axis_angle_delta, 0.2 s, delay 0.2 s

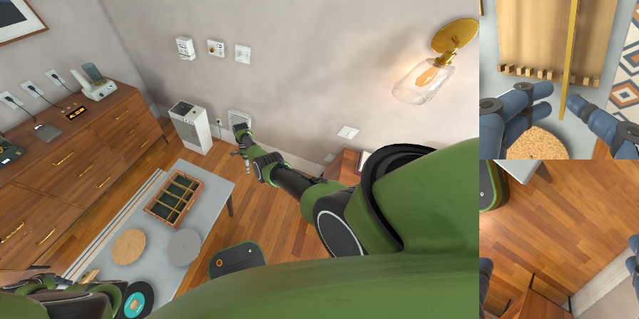R 600 -220 146, 0 0 -100, 100 0 0, 126, tips 0 -75 146, 12 74 147, -12 74 147. L 261 713 114, -12 -13 -98, 68 71 -18, 12, tips 0 15 146, 12 -14 146, -12 -14 147. Base. Camera 101 -21 1010, 51 -17 -84, -32 -95 0

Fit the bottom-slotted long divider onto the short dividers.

right position: 0.0 0.0 0.0; rotation: 0.92 0.39 0.00 0.1
left position: -3.9 3.6 -3.4; rotation: 0.97 0.13 -0.21 0.1; gripper: 1.2; thumb: 0.0 0.0 0.0; index: 0.0 0.0 0.0; middle: 0.0 0.0 0.0
base: 0.0 0.0 0.0
